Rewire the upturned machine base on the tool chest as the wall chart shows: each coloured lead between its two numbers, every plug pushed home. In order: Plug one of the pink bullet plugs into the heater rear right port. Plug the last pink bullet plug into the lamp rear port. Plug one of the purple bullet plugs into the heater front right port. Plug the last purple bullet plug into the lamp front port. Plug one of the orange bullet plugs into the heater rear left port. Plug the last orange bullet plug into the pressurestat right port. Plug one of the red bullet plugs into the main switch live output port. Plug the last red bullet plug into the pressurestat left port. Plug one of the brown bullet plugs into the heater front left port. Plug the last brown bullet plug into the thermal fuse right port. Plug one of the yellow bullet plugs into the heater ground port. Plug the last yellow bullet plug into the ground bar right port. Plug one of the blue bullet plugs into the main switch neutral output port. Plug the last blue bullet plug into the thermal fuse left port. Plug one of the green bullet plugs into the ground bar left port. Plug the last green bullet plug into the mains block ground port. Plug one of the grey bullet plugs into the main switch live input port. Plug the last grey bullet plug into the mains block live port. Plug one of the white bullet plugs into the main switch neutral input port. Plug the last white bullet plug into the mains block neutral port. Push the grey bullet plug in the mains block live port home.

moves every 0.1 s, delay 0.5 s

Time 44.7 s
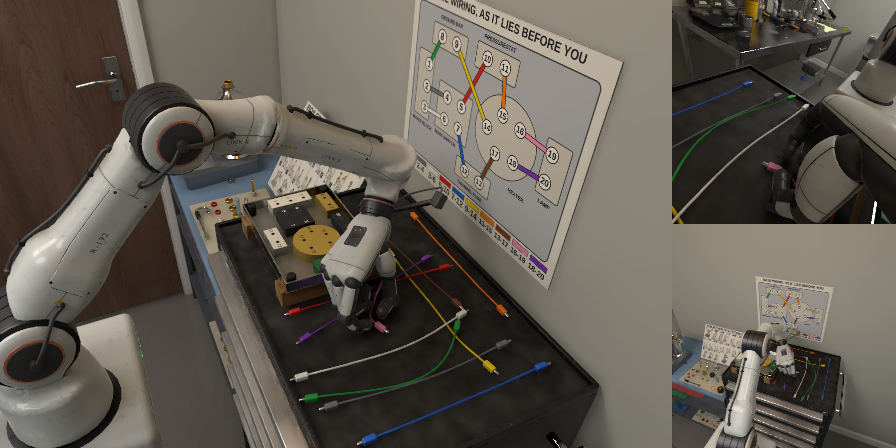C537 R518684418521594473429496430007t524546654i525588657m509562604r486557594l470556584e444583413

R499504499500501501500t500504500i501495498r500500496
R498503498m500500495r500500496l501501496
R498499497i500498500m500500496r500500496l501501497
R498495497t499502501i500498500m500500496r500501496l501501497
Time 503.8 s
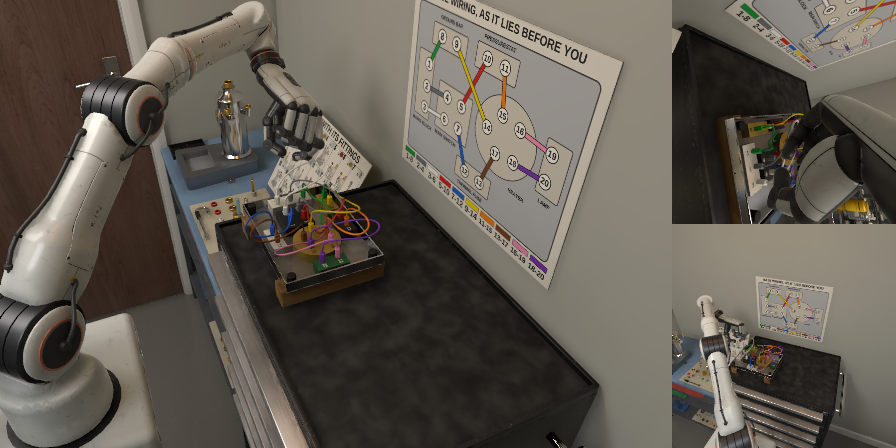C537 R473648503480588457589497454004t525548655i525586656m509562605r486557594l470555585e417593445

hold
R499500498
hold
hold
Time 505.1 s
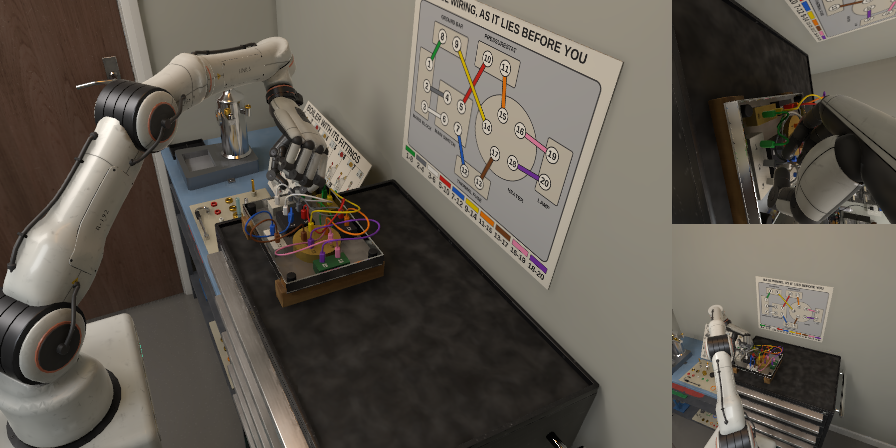C537 R473663492467582453581500442003t525549654i525585656m509562605r486557594l470555584e422595445

Rt501512495i502491494m500500497r500501497l501501497
Rt502518492i503485490m500500495r500500496l501501496
Rt502518492i503484491r500500496
R500500498m500500495r500500496l501501496
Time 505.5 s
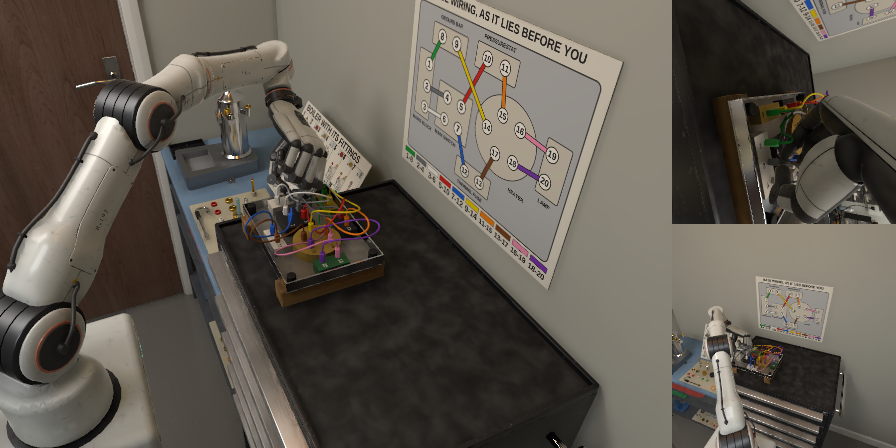C537 R473664493467582453581500442000t524553655i526582657m509562605r486557594l470555585e421595445

R500503498m500500496r500500496
R500505498i503485492m500500496r500500496l501501497
R499505497t504516492m500500496r500501496l500501497
R499506497m500500496r500501496l500501497
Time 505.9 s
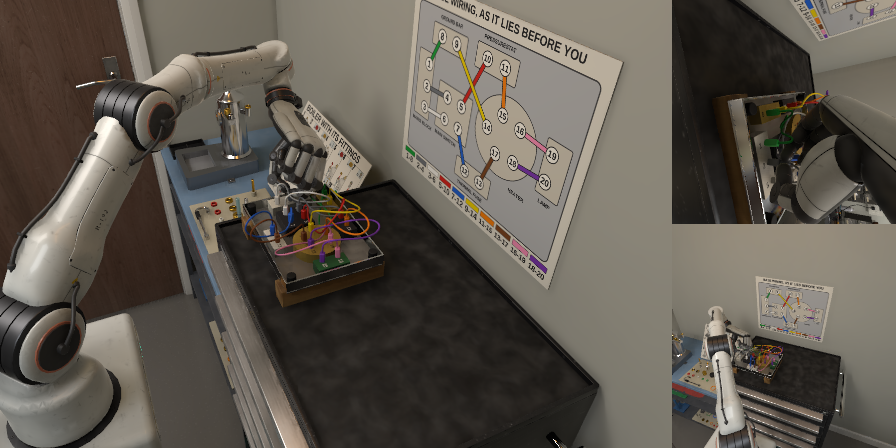C537 R473664493467582454581500442000t524555653i526579656m509562602r486557591l470556582e421595445

R499507498m500500496r499501496l500501497
R500507499m500501496r499501496l500501497
R499508499
R497508499
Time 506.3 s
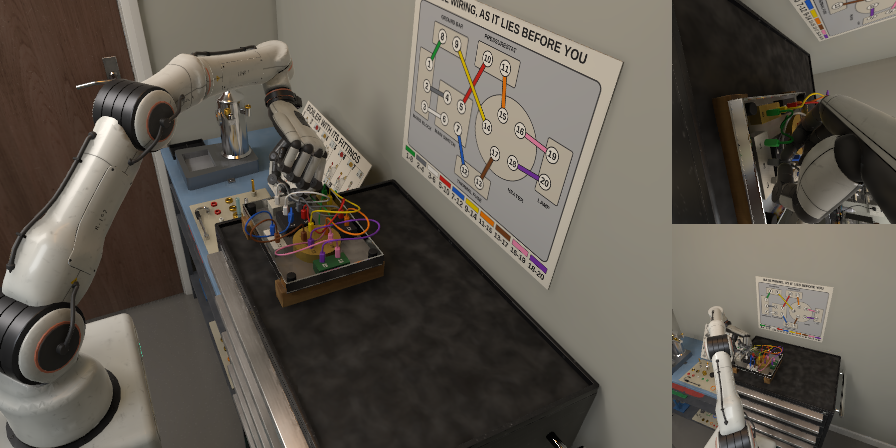C537 R473664493467582454581500442000t522556653i526578656m509562597r486557587l470557578e421594445

Rm500501498r500502499l500500499
R498507498
R499506498
R499504498
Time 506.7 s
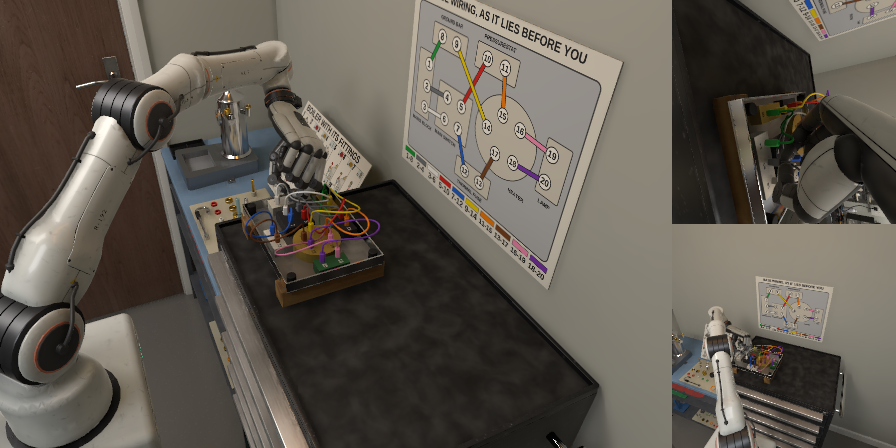C537 R473664493467583454581500442000t521556653i526578656m509562592r486558582l470559574e421594445

hold
hold
R499504498
R499503497
R500504497
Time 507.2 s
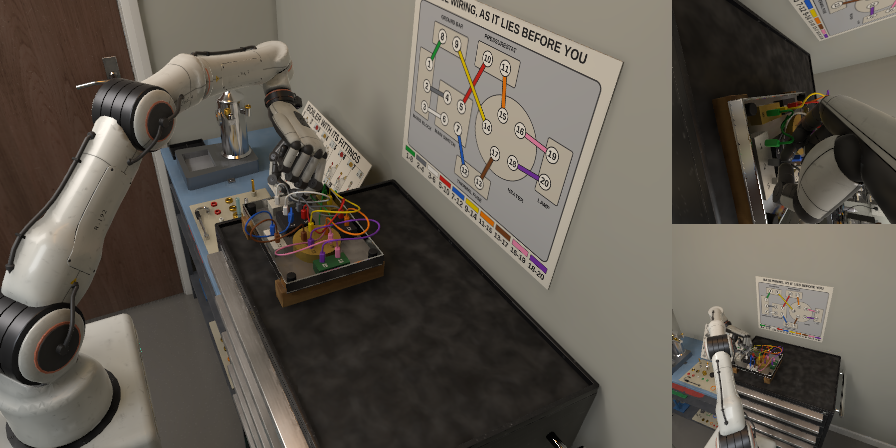C537 R473664493467583455581500442000t521556653i526578655m509564589r486560580l469559572e421594445

R500504496
R500506496
R500507497
R500505498
R500503498
hold
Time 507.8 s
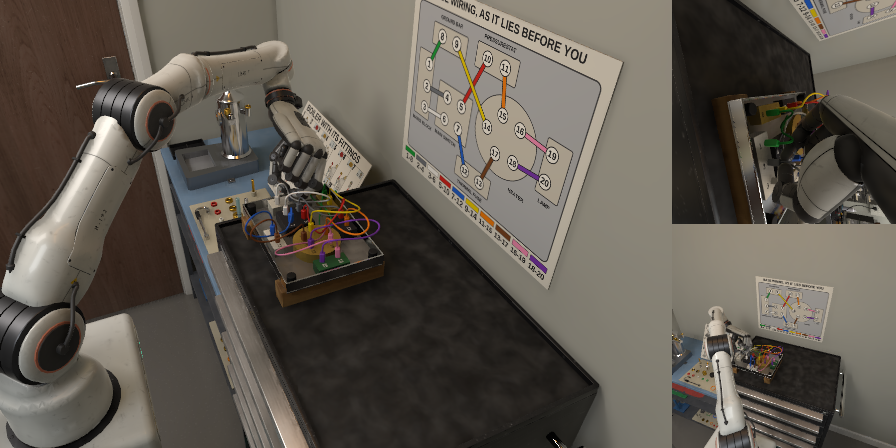C537 R473664492467583454581500442000t522556653i526578655m509564588r486560580l469559572e421594444

hold
hold
R500503497
R500505496
R500506496
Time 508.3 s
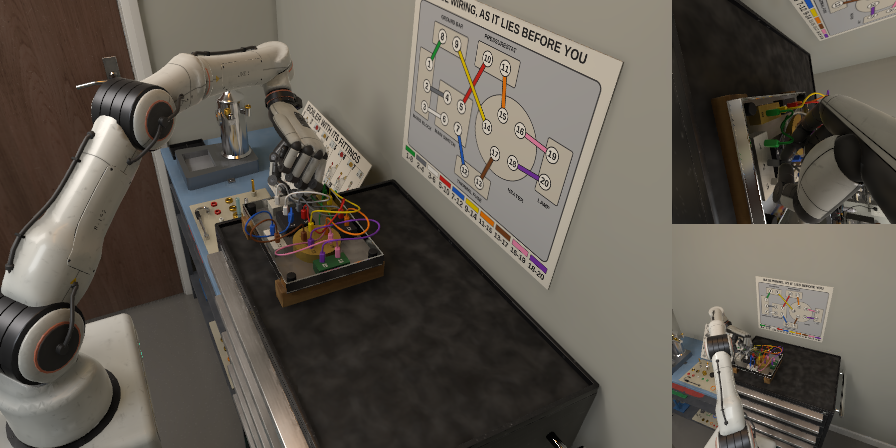C537 R473664492467583454581500442000t521556653i526577655m509564588r486560580l469559572e421594444

R500504498
R500502498
hold
R500502498
hold
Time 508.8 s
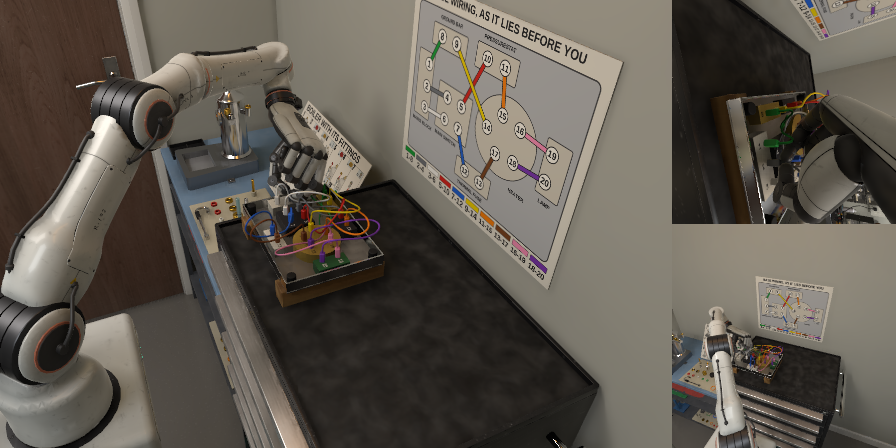C537 R473664491467583454581500442000t521556653i526577655m509564588r486560580l469559572e421593444

hold
R500501498t505514493i502488493m500500502l500500501
R500499498t504507496i501494497m500500505r500498503l501497503
R500495499t503495500i499506501m499500509r500498507l501499506
R500490501500499500500t503492501i499509502m499499509r500498512l501498507
R501483503500496500500t502491501i498510502r500499510
R501477504500492500500t501496501m500500503
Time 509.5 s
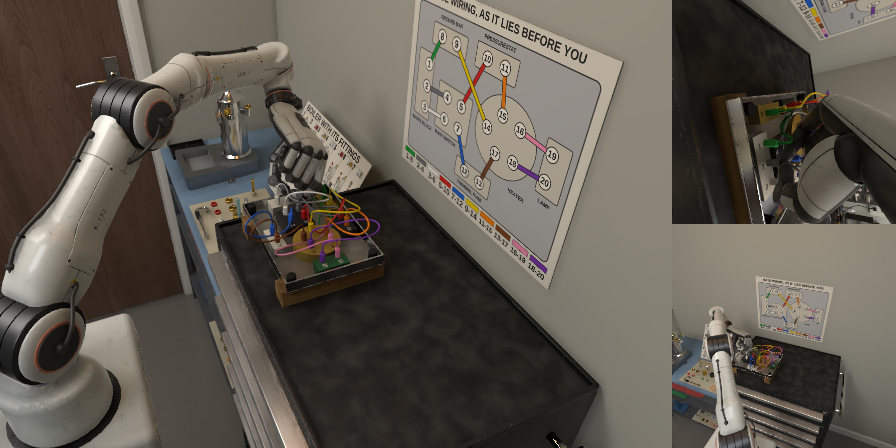C537 R473664491467582454581500442000t521556653i527576655m509564588r486560580l469559572e421593444

R500471506500487500500t500496500i499504500m500500503r500500503l500500502
R498467509500484500500m500500503l500500502
R496463512500482500500m500500503l500500502
R493460514500481500500t500498501i500501500m500500503l501500502
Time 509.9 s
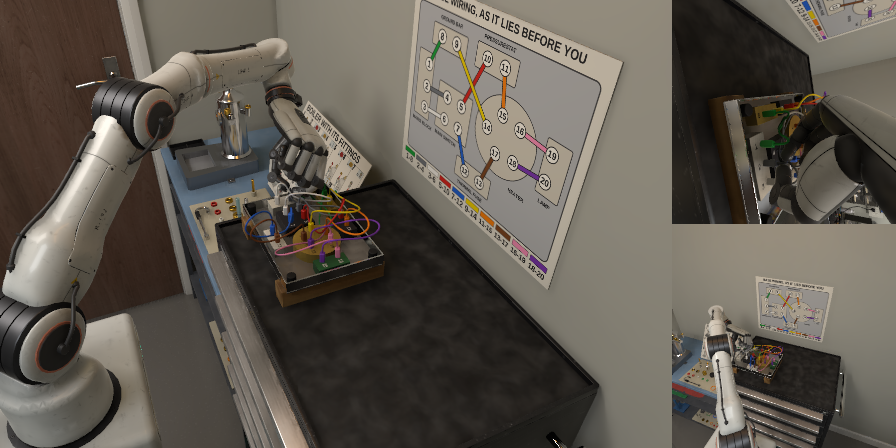C537 R473662492467582453582500443001t524551654i526583656m509563598r486557589l469557579e421593444

R488460514500482500500t499493501i499506500
R485462513500482499500t500498500i500502500m500500502l501499502
R483467512501482499500t499494500i499506500m500499502
R482471511501483500500t500499500i500501500
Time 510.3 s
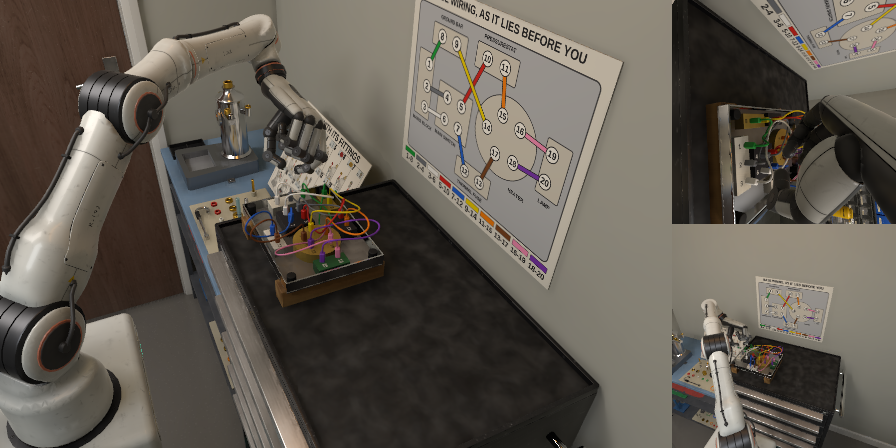C537 R474649496477582447592500461008t524546654i525588657m509563602r486557594l469556582e418590443

R485477509501486500500t500493500i499506499
R488484506501490500500t499490505i498510505
R493492502500495500500t498491505i498509505
R497497499t498494504
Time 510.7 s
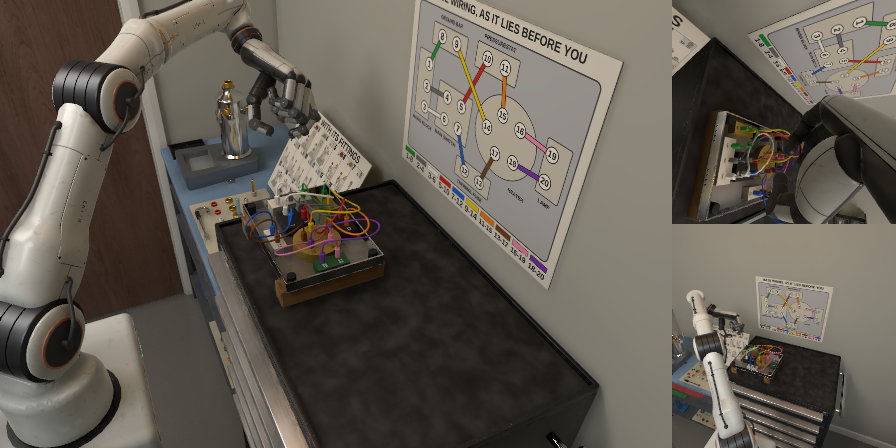C537 R470632502493582443599500488014t524541655i524592657m509562605r486557594l470556584e411585440

Rt498498501
R500499499501500500500
Rt500500501
Rt501500500
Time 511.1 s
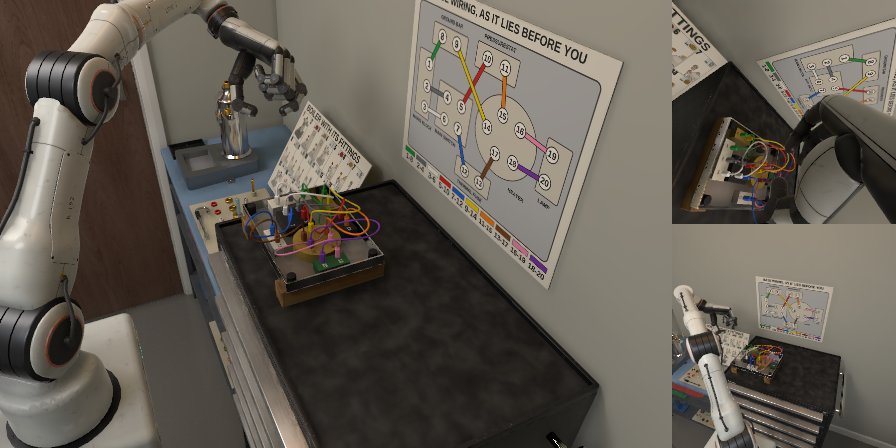C537 R464623506504582443600500507027t523533657i523601660m509562606r486557594l470555585e405579436

hold
hold
hold
hold
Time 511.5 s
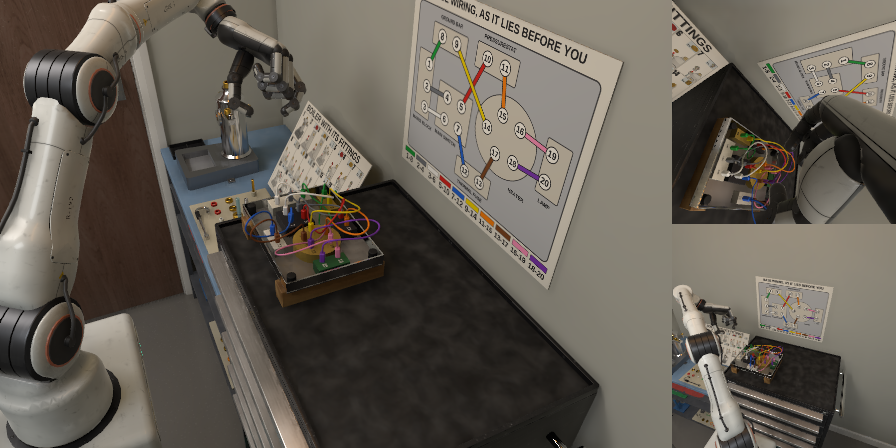C537 R464623506505582443600500508032t521529660i522604662m509562606r486557594l470555585e404579436

hold
R499499498
hold
hold
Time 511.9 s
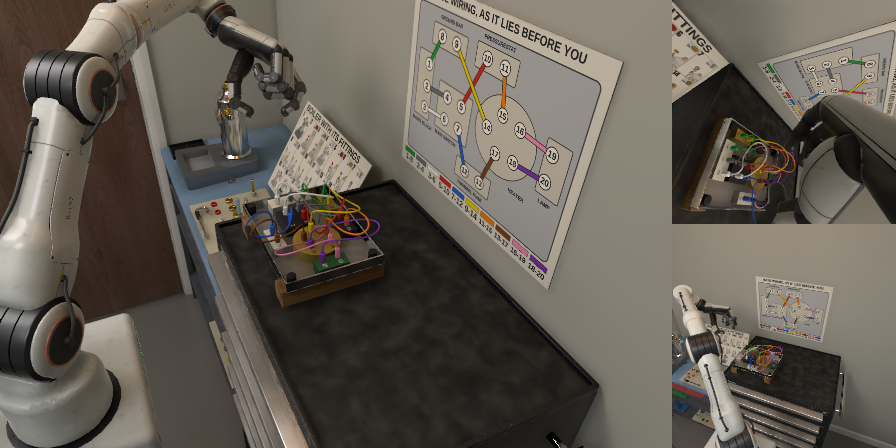C537 R464623506505582443600500508032t522529660i522604662m509562606r486557594l470555585e404579436

hold
hold
hold
